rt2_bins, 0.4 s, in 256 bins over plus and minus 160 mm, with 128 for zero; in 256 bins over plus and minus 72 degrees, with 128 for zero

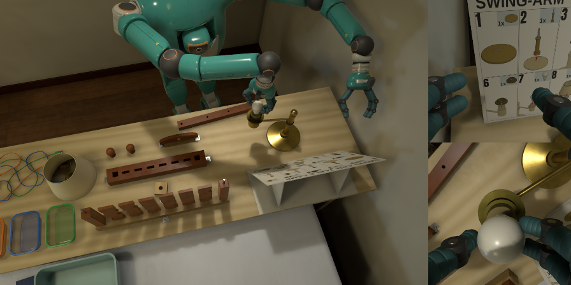R 525 55 277, -3 1 -100, 80 59 -2, 35, tips 0 -26 145, 12 25 147, -12 26 146. L 715 362 270, 71 -34 -61, -43 -90 0, 60, tips 0 39 145, 12 -38 147, -12 -38 147. Base. Camera 983 -358 1217, -38 20 -90, 45 89 0

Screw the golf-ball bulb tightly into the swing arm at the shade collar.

0 127 128 128 127 128 39 216 128 128 128 128 128 128 128 128 128 128 128 128 128 128 128 135 128 128 128 128 128 128 128 128 128 128 128 128
